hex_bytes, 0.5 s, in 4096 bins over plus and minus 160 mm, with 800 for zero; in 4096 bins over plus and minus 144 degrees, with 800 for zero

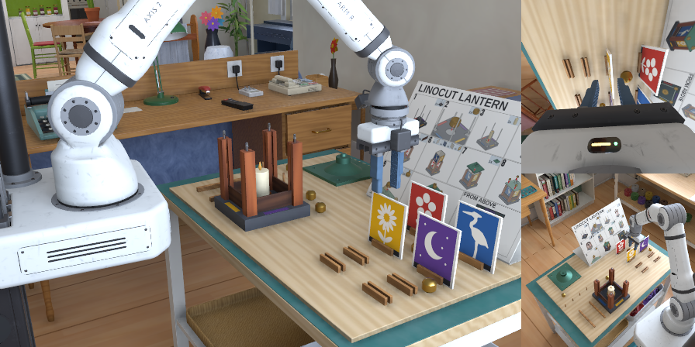R 226 400 1064, 0 100 0, 88 0 48, 34. Base. Camera 1368, -1 33 94, 100 3 0

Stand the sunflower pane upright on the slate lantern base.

7F87FD88E8028027FEB13800800800
